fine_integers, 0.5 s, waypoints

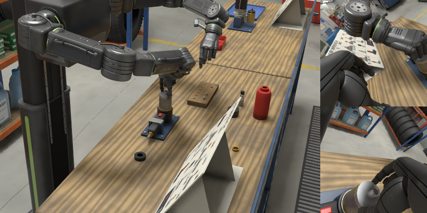R 377 131 126, -1 -1 -100, -79 61 1, 28, tips 12 12 104, 13 67 105, 6 38 53, -8 35 47, -18 35 43. L 468 248 230, -1 -17 -98, -22 96 -17, 37, tips 13 -6 105, 12 -73 106, 5 -37 63, -8 -34 55, -18 -33 50. Base. Camera 1070 -1224 920, -41 77 -49, 87 48 4
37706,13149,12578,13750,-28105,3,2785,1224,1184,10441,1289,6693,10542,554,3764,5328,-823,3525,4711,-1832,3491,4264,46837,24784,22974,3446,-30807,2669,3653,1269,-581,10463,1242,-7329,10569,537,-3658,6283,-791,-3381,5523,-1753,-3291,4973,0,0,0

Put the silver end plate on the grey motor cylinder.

37832,12809,14151,13255,-28349,-1,3253,1217,827,10452,1276,7018,10555,555,3765,5320,-829,3534,4687,-1784,3414,4319,39061,31529,17080,6034,-30466,1739,2702,1274,-1203,10463,1245,-6770,10569,537,-3672,6301,-790,-3375,5519,-1784,-3348,4992,10,9,0
